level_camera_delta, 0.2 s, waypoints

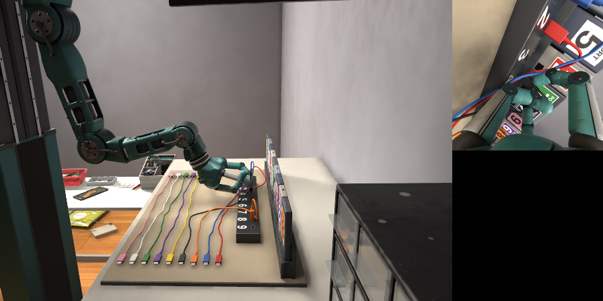R 62 379 942, 91 40 -4, 40 -91 -1, 27, tips 0 29 107, 16 9 136, -15 9 136. Base. Camera 436, -1 27 96, 100 3 0

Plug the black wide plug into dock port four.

R499502501500500500485t500500501i476486477m524486477 B500500500
